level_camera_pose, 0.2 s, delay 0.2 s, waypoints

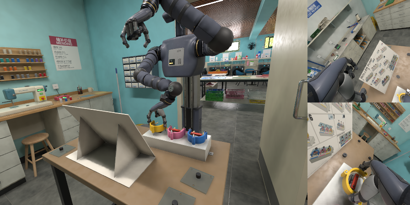R -2 308 731, -1 100 -1, -86 -1 51, 77, tips 15 1 124, 23 92 125, 6 93 125, -10 43 56, -22 42 51. L -64 -86 616, 0 100 0, 88 0 48, 41, tips 15 -8 117, 15 -85 119, 6 -43 74, -10 -40 66, -21 -39 59. Base. Camera 415, -2 25 97, 100 7 0
R500577433499600499414499551077t500500500i500500500m500500500r500500500l500500500 L484479404500600500588500548041t500500500i500500500m500500500r500500500l500500500 B500500500

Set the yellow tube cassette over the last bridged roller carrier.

R500578433499600499414500551062t500517500i500491500m500491499r499500501l501499501 Lm500500499r500499499
